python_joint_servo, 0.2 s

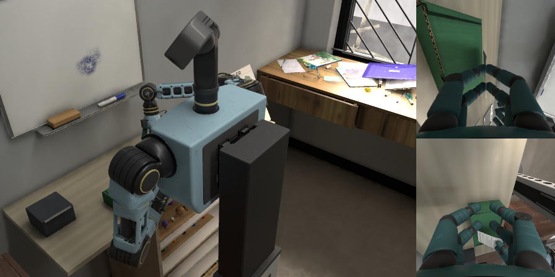R joints 65 43 -74 87 -91 91 42, 463 -182 986, -25 18 -95, -97 -1 25, 13, tips 19 -15 131, 19 14 131, -19 14 131, -19 -15 131. L joints 6 10 -67 111 -44 -81 -114, 409 -28 969, 85 -1 -53, 53 -2 85, 0, tips 19 6 130, 19 -4 130, -19 -4 130, -19 6 130. Torso joints 819. Base. Camera -511 680 1865, 53 -65 -55, -78 -63 0
right.servo_j([1.131, 0.743, -1.292, 1.512, -1.586, 1.596, 0.740])
right.gripper.move(0.013)
right.move_thumb(0.019, -0.015, 0.131)
right.move_index(0.019, 0.014, 0.131)
right.move_middle(-0.019, 0.014, 0.131)
right.move_ring(-0.019, -0.015, 0.131)
left.servo_j([0.111, 0.168, -1.174, 1.945, -0.762, -1.414, -1.994])
left.gripper.move(0.000)
left.move_thumb(0.019, 0.006, 0.130)
left.move_index(0.019, -0.004, 0.130)
left.move_middle(-0.019, -0.004, 0.130)
left.move_ring(-0.019, 0.006, 0.130)
torso.move(0.819)
base.move(0.000, 0.000, 0.000)

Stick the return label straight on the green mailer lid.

right.servo_j([1.130, 0.743, -1.292, 1.513, -1.585, 1.595, 0.740])
right.move_middle(-0.019, 0.015, 0.131)
left.servo_j([0.110, 0.169, -1.174, 1.935, -0.757, -1.401, -1.987])
left.move_thumb(0.019, -0.016, 0.117)
left.move_index(0.019, 0.025, 0.110)
left.move_middle(-0.019, 0.025, 0.109)
left.move_ring(-0.019, -0.023, 0.109)
